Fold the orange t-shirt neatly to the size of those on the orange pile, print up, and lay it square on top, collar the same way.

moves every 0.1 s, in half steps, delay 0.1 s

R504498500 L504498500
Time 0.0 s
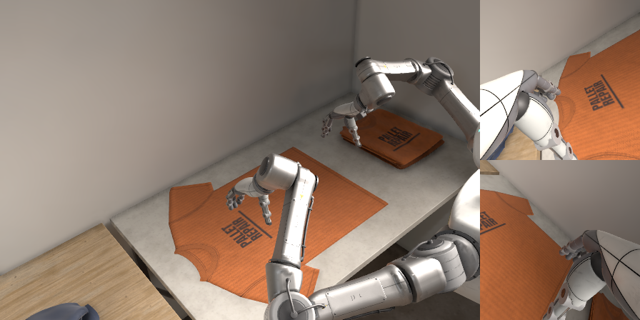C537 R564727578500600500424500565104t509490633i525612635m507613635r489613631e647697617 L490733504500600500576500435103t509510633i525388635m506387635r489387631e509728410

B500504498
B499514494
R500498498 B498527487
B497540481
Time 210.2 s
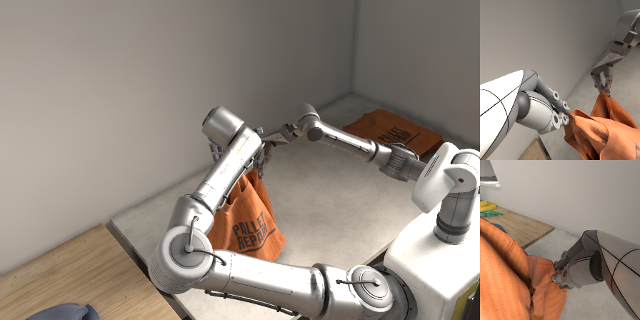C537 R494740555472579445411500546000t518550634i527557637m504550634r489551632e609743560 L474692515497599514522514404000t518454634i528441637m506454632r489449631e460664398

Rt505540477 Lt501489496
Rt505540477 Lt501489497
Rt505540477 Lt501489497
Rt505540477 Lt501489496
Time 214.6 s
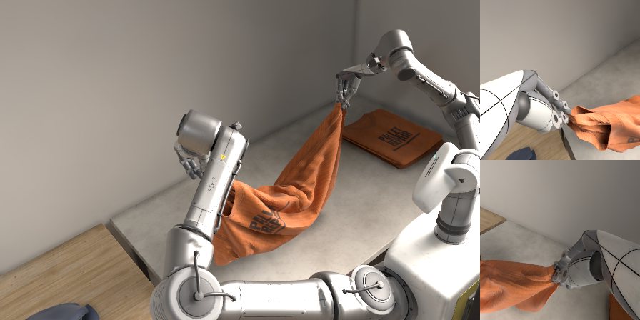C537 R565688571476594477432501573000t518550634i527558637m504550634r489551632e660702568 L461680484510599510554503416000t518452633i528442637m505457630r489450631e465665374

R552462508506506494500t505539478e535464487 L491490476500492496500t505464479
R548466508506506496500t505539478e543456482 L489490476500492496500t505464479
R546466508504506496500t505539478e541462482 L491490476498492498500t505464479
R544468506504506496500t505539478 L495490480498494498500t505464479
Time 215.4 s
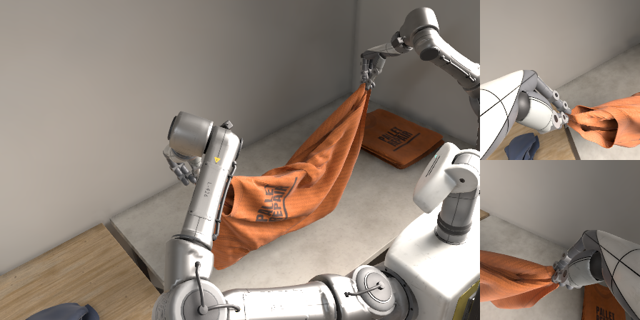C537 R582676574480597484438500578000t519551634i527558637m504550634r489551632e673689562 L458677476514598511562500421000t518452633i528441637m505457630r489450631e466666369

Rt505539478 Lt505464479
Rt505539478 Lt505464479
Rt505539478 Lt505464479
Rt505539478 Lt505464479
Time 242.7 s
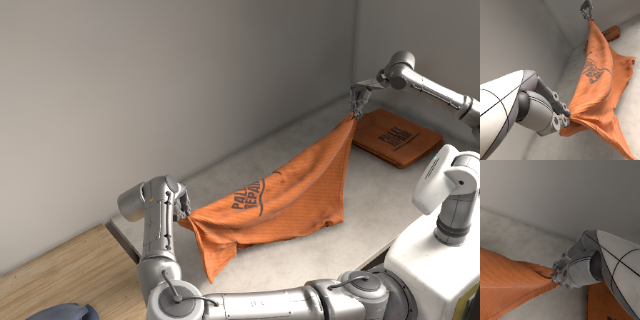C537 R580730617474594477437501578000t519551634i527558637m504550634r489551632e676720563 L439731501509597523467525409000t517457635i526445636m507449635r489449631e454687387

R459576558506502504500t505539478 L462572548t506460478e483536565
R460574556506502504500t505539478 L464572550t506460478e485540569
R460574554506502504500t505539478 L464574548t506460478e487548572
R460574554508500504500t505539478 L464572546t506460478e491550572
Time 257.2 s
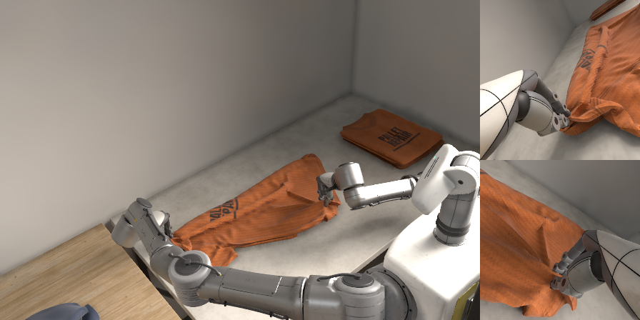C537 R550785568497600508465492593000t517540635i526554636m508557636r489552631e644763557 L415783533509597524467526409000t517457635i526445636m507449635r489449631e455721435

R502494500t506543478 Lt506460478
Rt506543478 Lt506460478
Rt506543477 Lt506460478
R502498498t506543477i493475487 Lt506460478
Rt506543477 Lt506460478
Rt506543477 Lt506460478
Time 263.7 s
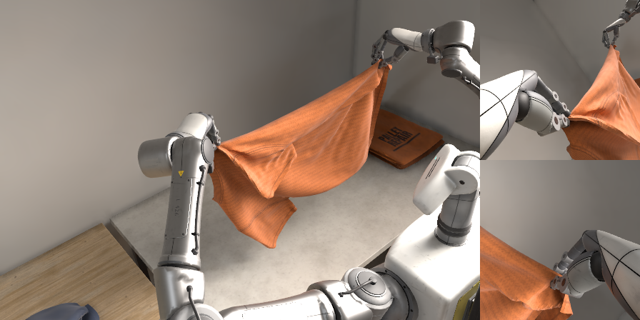C537 R589661581454582534434443549000t517540635i525555636m508557636r489552631e686702558 L470661487518582555475557422000t517457635i526445636m507449635r489449631e466673364

Rt506543477 Lt506459478
Rt506543477 Lt506459478
Rt506543477 Lt506459478
Rt506543477 Lt506459478
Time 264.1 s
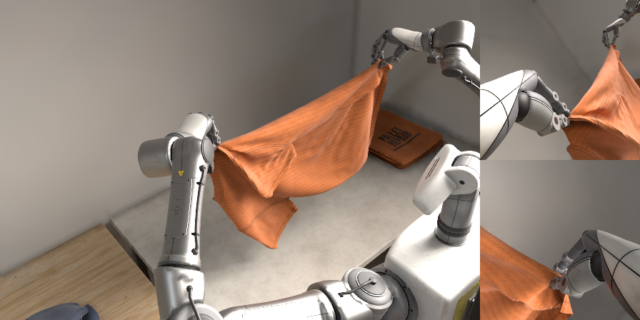C537 R589661581454582534434443549000t517540635i525555636m508557636r489552631e686702558 L470661487518582555475557422000t517457635i526445636m507449635r489449631e466674364

Rt506543477 Lt506459478
Rt506543477 Lt506459478
Rt506543477 Lt506459478
Rt506543477 Lt506459478
R502504498t506543477 L500504498t506459478
R502516502t506543477 L498516500t506459478
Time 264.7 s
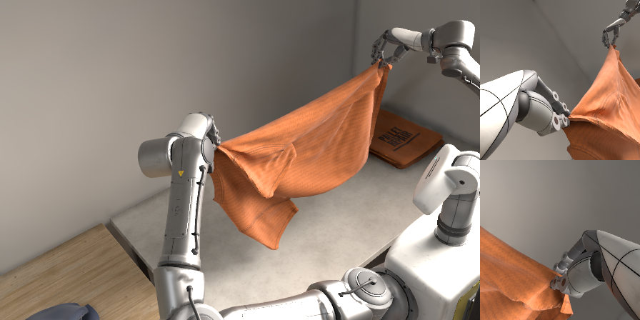C537 R589662581454582534434443549000t517540635i525555636m508557636r489552631e686703558 L470662487518582555475557422000t517457635i526445636m507449635r489449631e466674364

R502526506t506543477 L494526502500500502500t506459478
R500532510498500498500t506543477 L492530504498500502500t506459478
R497534512t506543477 L490534506t506459478
R493534514t506543477 L488534509t506459478
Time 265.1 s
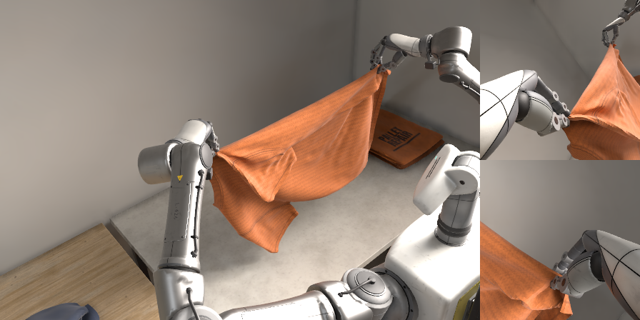C537 R588668583455583534434444549000t517540635i525555636m508557636r489552631e687707558 L468668489517583554475556421000t517457635i526445636m507449635r489449631e466675364

R491534516500500498500t506543477 L485534513498500500500t506459478
R487532521498500498500t506543477 L483532517t506459478
R483532525498500498500t506543477 L481532523498500502500t506459478
R477532531498500498500t506543477 L475530529496500502500t506459478e489498530
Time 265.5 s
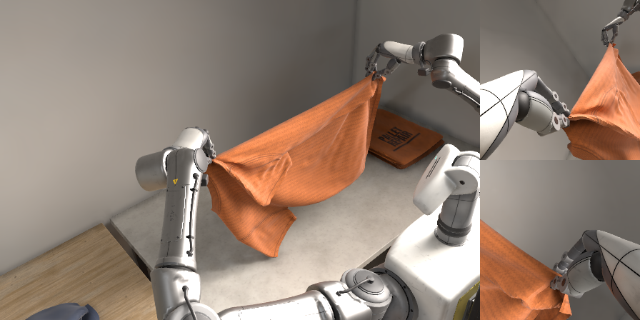C537 R585676588456584533433445550000t517540635i525555636m508557636r489552631e686712559 L464676493517583552474555421000t517457635i526445636m507449635r489449631e464676366

R474530535498500496500t506543477 L473530533496500502500t506459478
R474530537t506543477 L472530535t506459478
R475532533500500498500t506543477 L472534535498498502500t506459478
R474536535500500498500t506543477 L473534533498498502500t506459478
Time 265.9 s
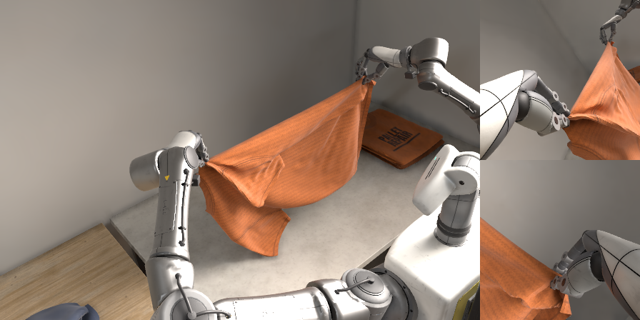C537 R579683596458585531431448550000t517540635i525555636m508557636r489552631e681716561 L458683501517585550474553419000t517457635i526445636m507449635r489449631e461676374

R472536535498500498500t506543477 L475536533498500502500t506459478
R472538535t506543477 L472536535498500502500t506460478
R472538535t506543477 L470538535498500502500t506460478i492526487
R472538535500500498500t506543477 L472538535498500502500t506459478
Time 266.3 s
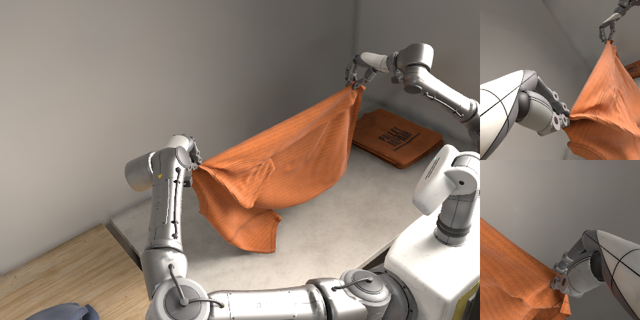C537 R573691603459586530431449551000t517540635i525555636m508557636r489552631e676720563 L452691508516586549473551418000t517457635i526445636m507449635r489449631e457679382

R472538535498500498500t506543477 L472538535498500502500t506459478
R472536537t506543477 L472536535498498502500t506459477i492525487
R472538537500500498500t506543477 L472538535498498502500t506459477e488510546
R474538535500500498500t506543477 L472538535498500502500t506459477
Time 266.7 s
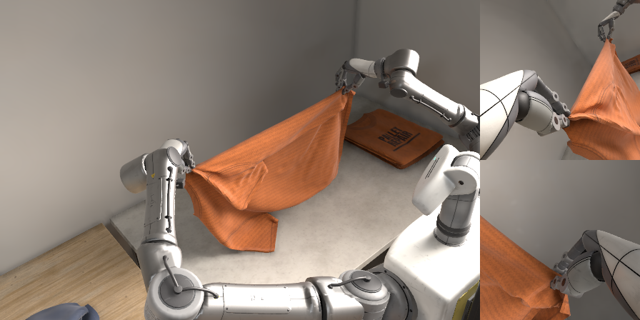C537 R567700612461587529430451552000t517540635i525555636m508557636r489552631e670725565 L445700516515587547473550417000t517457635i526446636m507449635r489449631e455682390

R474536535498500498500t506543477 L472536535498500502500t506459477
R472536535t506543477 L472536535498500502500t506459478
R472534535500502498500t506543477 L472536535498498502500t506459478
R475536533500502498500t506543477 L475534533496498502500t506459478
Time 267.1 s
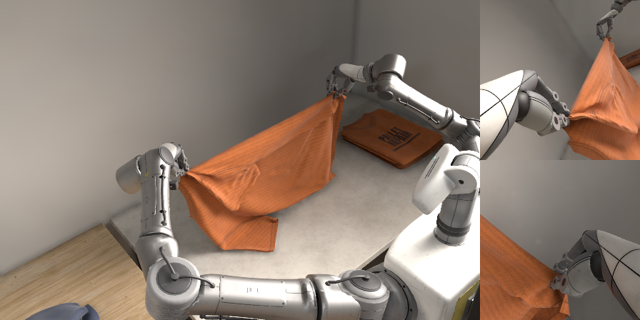C537 R560708619462588528429453552000t517540635i525555636m508557636r489552631e664728566 L439708524515588545473548416000t517457635i526445636m507448635r489449631e452686400

R477534533498500498500t506543477 L475534533t506459478m498512493
R477532531t506543477 L477532531498500502500t506459478
R477530531500500498500t506543477 L477532531498500502500t506460478e500516552
R477530529500500498500t506543477 L477530529498500502500t506460478
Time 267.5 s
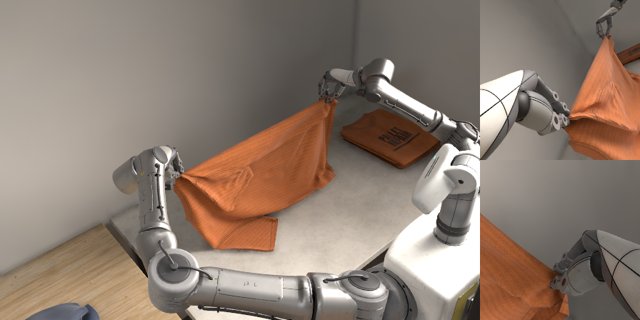C537 R555716627464589527428455553000t517540635i525555636m508557636r489552631e658731567 L434716531515589543473546415000t517457635i526445636m507448635r489449631e452690409

R479528527500500498500t506543477 L479526527498500502500t506460478
R481526525498500498500t506543477 L481524525498498502500t506460478
R483524523t506543477 L483524523498498502500t506460478
R483522521t506543477 L483522521498500502500t506460478
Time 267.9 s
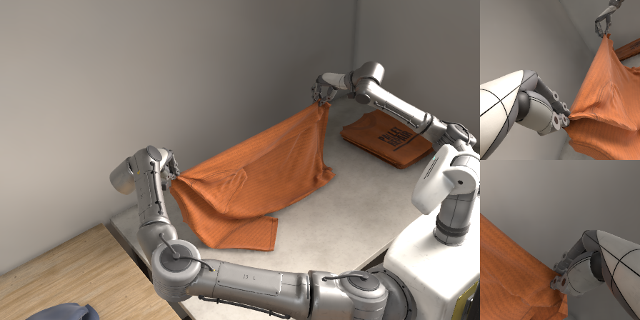C537 R550722632465590525427457553000t517540635i525555636m508557636r489552631e652732568 L429722537514590542473544414000t517457635i526445636m507448635r489449631e452693418

R485520519500502498500t506543477 L483520519498500502500t506460478
R487518517t506543477 L485518517t506460478
R491512514t506543477 L491514512t506460478
R496504506500500500500t506543477 L498504504500500502500t506460478
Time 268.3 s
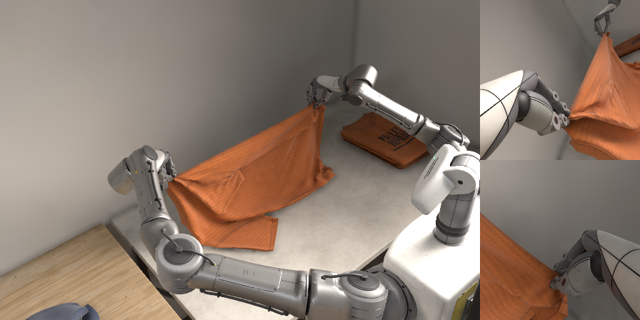C537 R547727637466591525427458554000t517540635i525555636m508557636r489552631e648733568 L426727542514590541472543414000t517457635i526445636m507448635r489449631e452696424

Rt506543477 Lt506460478
Rt506543477 Lt506460478
Rt506543477 Lt506460478
Rt506543477 Lt506460478
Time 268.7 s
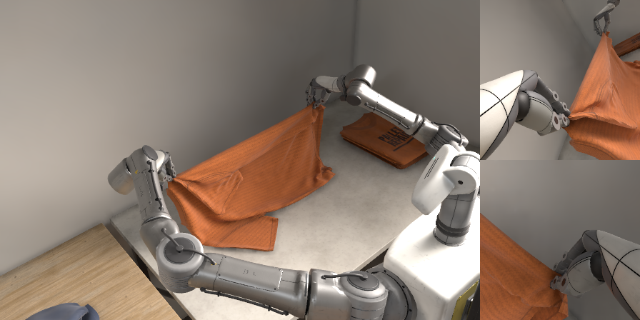C537 R547727637466591525427458554000t517540635i525555636m508557636r489552631e648733568 L426727542513591540472543414000t517457635i526445636m507448635r489449631e453696425

Rt506543477 Lt506460478
Rt506543477 Lt506460478
Rt506543477 Lt506460478
Rt506543477 Lt506460478
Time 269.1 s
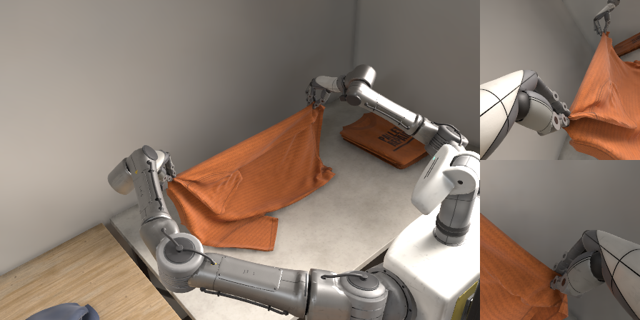C537 R547727637466591525427458554000t517540635i525555636m508557636r489552631e648733568 L426727542513591540472542414000t517457635i526445636m507448635r489449631e453696425

Rt506543477 Lt506460478
Rt506543477 Lt506460478
Rt506543477 Lt506460478
Rt506543477 Lt506460478
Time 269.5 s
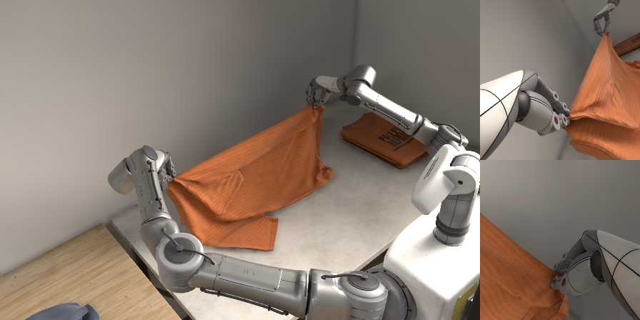C537 R547727637466591525427458554000t517540635i525555636m508557636r489552631e648733568 L425727542513591540472543414000t517457635i526445636m507448635r489449631e453696425

Rt506543477 Lt506460478
Rt506543477 Lt506460478
Rt506543477 Lt506460478
Rt506543477 Lt506460478
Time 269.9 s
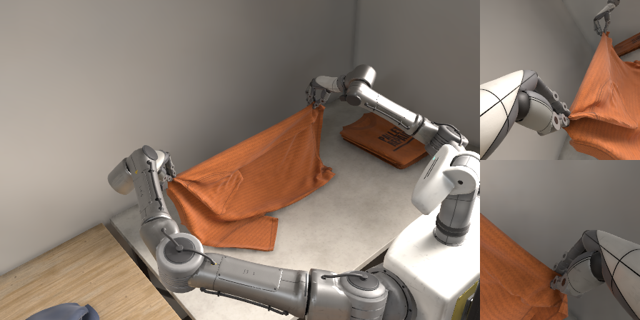C537 R547727637466591525427458554000t517540635i525555636m508557636r489552631e648733568 L426727542513591540472543414000t517457635i526445636m507448635r489449631e453696425

Rt506543477 Lt506460478
Rt506543477 Lt506460478
Rt506543477 Lt506460478
Rt506543477 Lt506460478
Rt506543477 Lt506460478
Rt506543477 Lt506460478
R504498496t506543477 L502498496t506460478
R508500490t506543477 L509500488t506460478
R517502481t506543477 L515502479t506460478
R521504475t506543477 L519506473t506460478e495494476
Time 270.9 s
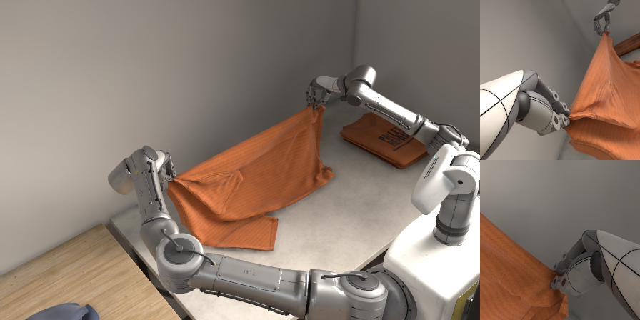C537 R547727636466591525427458554000t517540635i525555636m508557636r489552631e650734568 L426727541513591540472542414000t517457635i526445636m507448635r489449631e452696421

R521508473t506543477 L521510473t506460478
R521518475t506543477 L521518475498500500500t506460478
R519530475498500498500t506543477 L519528475t506460478
R521532475498500496500t506543477 L521534473496500500500t506460478
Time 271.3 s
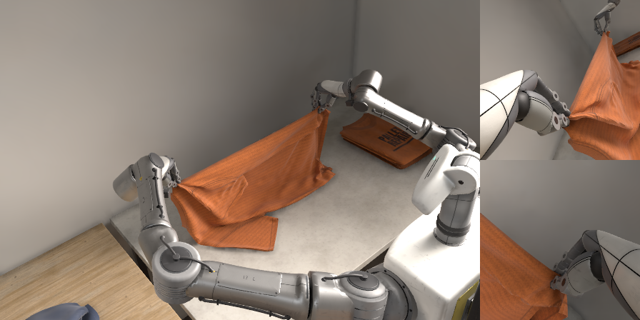C537 R552730630466591525427458554000t517540635i525555636m508557636r489552631e656738566 L430730535513591540472542414000t517457635i526445636m507448635r489449631e451695414

R523530471t506543477 L523532469t506460478
R527530467498498498500t506543477 L528528465498500502500t506460478
R528530463t506543477 L530528463t506460478
R530530463498500498500t506543477 L530528463t506460478
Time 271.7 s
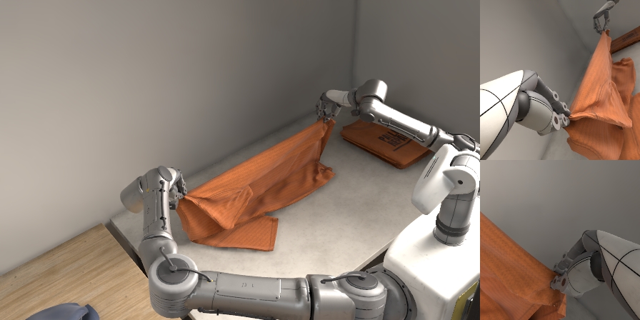C537 R556737624468591524426460554000t517540635i525555636m508557636r489552631e663742563 L435737529512592538472540413000t517457635i526445636m507448635r489449631e450696406

R530532463498500498500t506543477 L528532463498500500500t506460478e499500472
R530534465498500498500t506543477 L528536463496502500500t506460478e501498474
R528536465496500498500t506543477 L530536463496502502500t506460478
R528538465496500496500t506543477 L528538463496500502500t506460478
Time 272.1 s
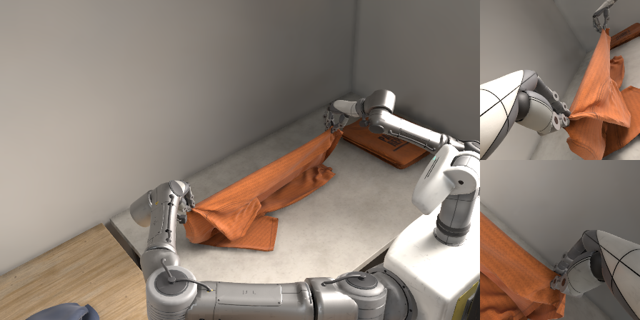C537 R562745617469592524426461555000t517540635i525555636m508557636r489552631e671747559 L441745522512592537472539412000t517456635i526445636m507448635r489449631e451695398

R528540463t506543477 L528538463t506460478
R528540465498500496500t506543477 L528540463496500500500t506460478
R528540465t506543477 L530540465494500502500t506460478
R528540465496498496500t506543477 L527538467t506460478
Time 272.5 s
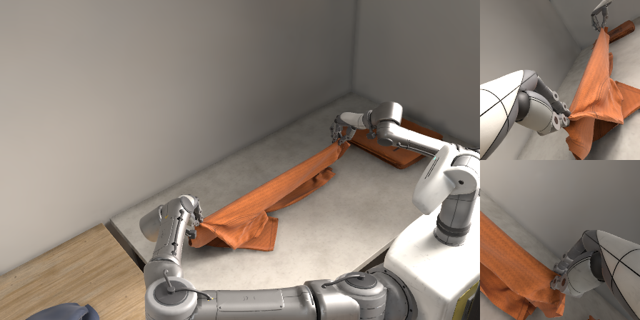C537 R568754610471593522425464556000t517540635i525555636m508557636r489552631e679751554 L447754514511593535472536411000t517456635i526445636m507448635r489449631e451695392

R528542465t506543477 L527540467496500502500t506460478
R525540467496500496500t506543477 L528540465t506460478e503496486
R523540467496500496500t506543477 L527540467496502500500t506460478
R523538469496500496500t506543477 L525536469496502502500t506460478
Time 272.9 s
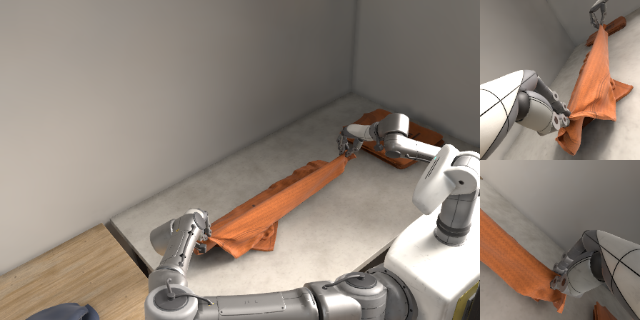C537 R573763603473594520424467556000t517540635i525555636m508557636r489552631e685754549 L453763508510594532471534410000t517456635i526445636m507448635r489449631e452695388

R523536469t506543477 L525536469494500502500t506460478
R523534471498500498500t506543477 L525536469t505460478
R523534471498500496500t506543477 L523534471496500500500t505460478
R521532473t506543477 L521532473t505460478
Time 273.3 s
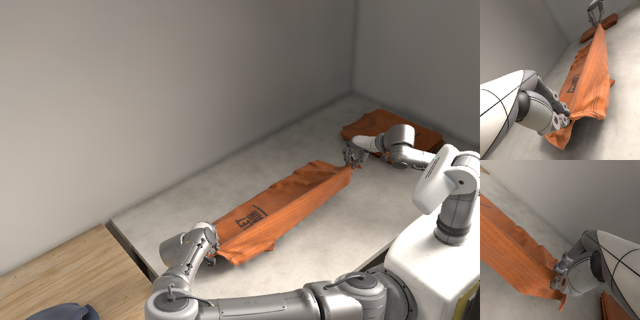C537 R578771596475595519424469557000t517540635i525555636m508557636r489552631e690758543 L458771501510595529471531409000t517456635i526445636m507448635r489449631e453694385

R519530475498500498500t506543477 L519528475498500502500t505460478
R519528477498500498500t506543477 L519526477498500502500t505460478
R517524477498500498500t506543477 L519524479498500502500t505460478
R517522479498500498500t506543477 L517524481496500502500t505460478
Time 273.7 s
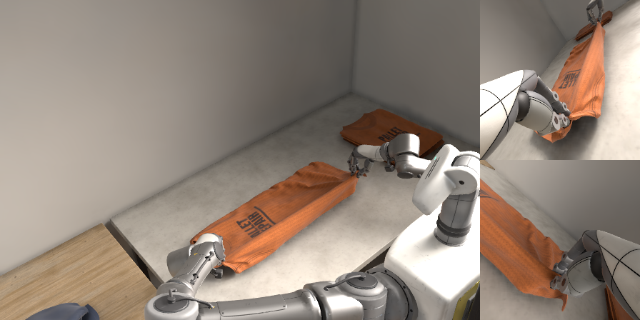C537 R582777591477596518423471557000t517540635i525555636m508557636r489552631e694760539 L461777497509596528471529409000t517456635i526445636m507448635r489449631e453693384

R515520483t506543477 L513520483t505460478
R508512490t506543477 L509512488t505460478
Rt506543477 Lt505460478
Rt506543477 L502498498t505460478
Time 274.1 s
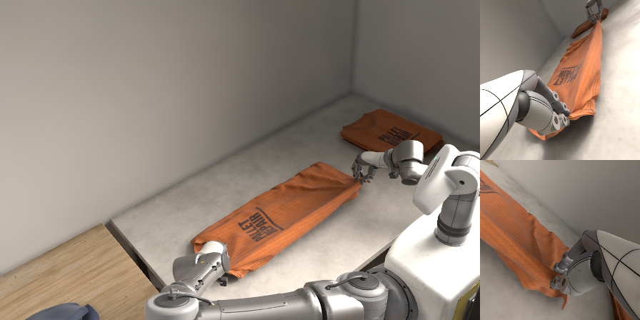C537 R584781589478596517423472557000t517540635i525555636m508557636r489552631e696762536 L464781494508596526471528409000t517456635i526445636m507448635r489449631e453693384

Rt506543477 Lt505460478
R502498498t506543477 Lt505460478
Rt506543477 Lt505460478
Rt506543477 Lt505460478
Rt506543477 Lt505460478
Rt506543477 Lt505460478
R504498496498500498500t506543477 L504498494t505460478e500496508
R508498490496500496500t506543477 L508500490t505460478
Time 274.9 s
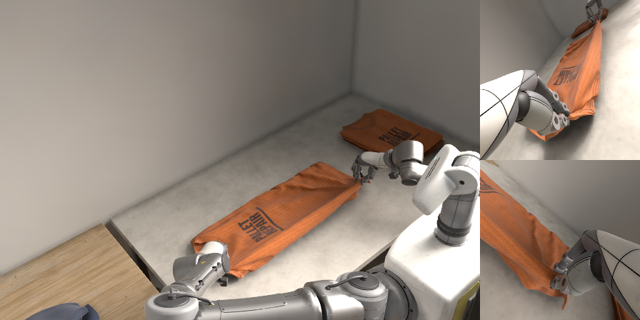C537 R585781588478596516423473558000t517540635i525555636m508557636r489552631e696761537 L464781493508596526470528409000t517456635i526445636m507448635r489449631e453692384

R511498486496498494500t506543477 L513500487498500500500t505460478
R513500483494498494500t506543477 L515500483t505460478
R515500483494500492500t506543477 L519500483498500502500t505460478e505458524
R517500481494500492500t506543477 L519502479496500502500t505460478e508438538
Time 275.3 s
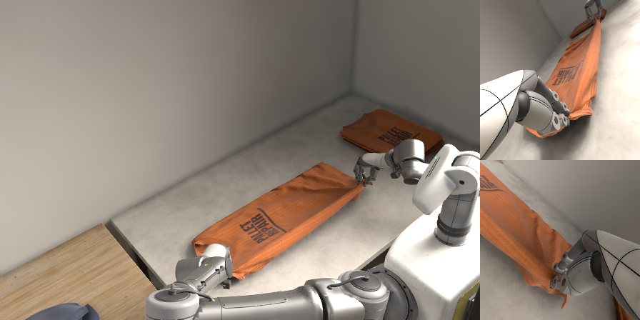C537 R587781585483598513421479558000t517540635i525555636m508557636r489552631e698758537 L466782490508596525470527408000t517456635i526445636m507448635r489449631e454687385

R517502481494500492500t506543477 L519500479496500502500t505460478e510440538
R517502479494500492500t506543477 L519502477496500502500t505460478e509454530
R517502477492500492500t506543477 L519502475496500502500t505460478e509464524
R517502477492500492500t506543477 L517502475496500502500t505460478e509470518
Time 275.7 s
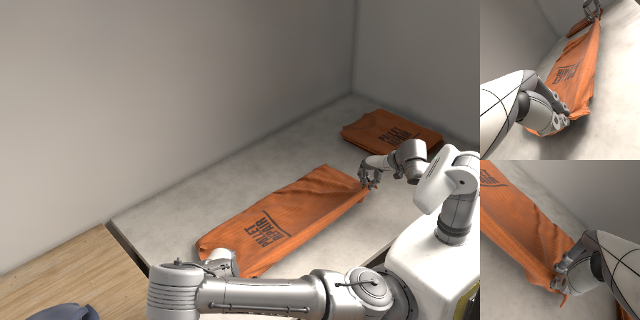C537 R591782581489599508420486559000t517540635i525554636m508557636r489552631e700755537 L470782486507597523470524408000t517456635i526445636m507448635r489449631e456676391

R517502479494500492500t506543477 L517502477496500502500t505460478
R517502479494500492500t506543477 L519504479t505460478
R515502481494500494500t506543477 L517504481496500500500t505460478
R515502481496500494500t506543477 L515504481t505460478e502494502
